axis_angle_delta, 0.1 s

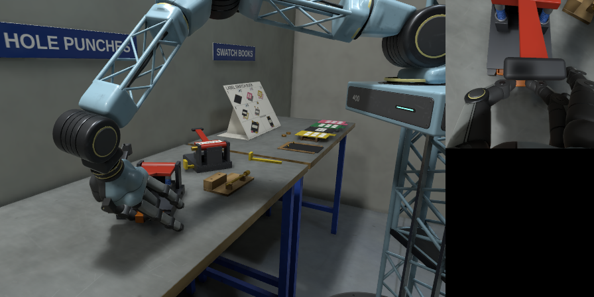R 749 59 31, -14 -54 -83, -98 19 5, 15, tips 0 -19 174, 30 95 176, 0 19 177, -30 103 173. Base. Camera 589 745 378, -6 -96 -26, -100 7 -1

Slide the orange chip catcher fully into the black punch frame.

position: 0.0 -0.4 0.0; rotation: -0.83 -0.52 -0.18 0.2; gripper: 0.0; thumb: 0.0 1.8 -0.8; index: 0.0 0.0 0.0; middle: 0.0 -2.9 -1.4; ring: 0.0 0.5 -0.3
base: 0.0 0.0 0.0
